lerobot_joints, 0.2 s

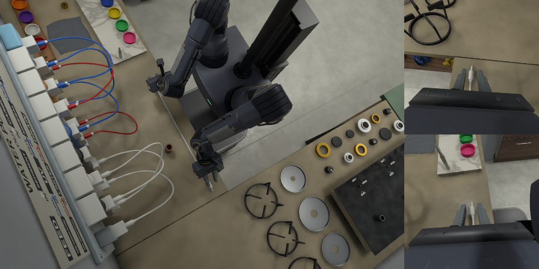R joints -55 50 -26 109 -32 65 146, 367 -126 926, 0 -65 -76, -100 0 0, 26. L joints -13 28 -20 123 -72 54 143, 365 381 925, -1 64 -77, 100 2 0, 26. Torso joints 522. Base. Camera 661 384 2087, -29 -16 -94, -86 48 18
{"right_j1.pos": -55.3, "right_j2.pos": 50.1, "right_j3.pos": -26.2, "right_j4.pos": 109.3, "right_j5.pos": -31.8, "right_j6.pos": 64.7, "right_j7.pos": 145.7, "right_grip.pos": 24, "left_j1.pos": -12.6, "left_j2.pos": 27.6, "left_j3.pos": -20.5, "left_j4.pos": 123.4, "left_j5.pos": -71.6, "left_j6.pos": 54.4, "left_j7.pos": 143.1, "left_grip.pos": 24, "t1.pos": 521.7, "forward.pos": 0.0, "left.pos": 0.0, "turn_left.pos": 0.0}

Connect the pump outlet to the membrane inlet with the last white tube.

{"right_j1.pos": -54.2, "right_j2.pos": 54.2, "right_j3.pos": -25.9, "right_j4.pos": 109.3, "right_j5.pos": -31.6, "right_j6.pos": 61.0, "right_j7.pos": 147.5, "right_grip.pos": 24, "left_j1.pos": -11.4, "left_j2.pos": 32.3, "left_j3.pos": -21.2, "left_j4.pos": 123.5, "left_j5.pos": -74.6, "left_j6.pos": 50.9, "left_j7.pos": 147.9, "left_grip.pos": 24, "t1.pos": 521.7, "forward.pos": -0.2, "left.pos": -0.1, "turn_left.pos": 0.0}
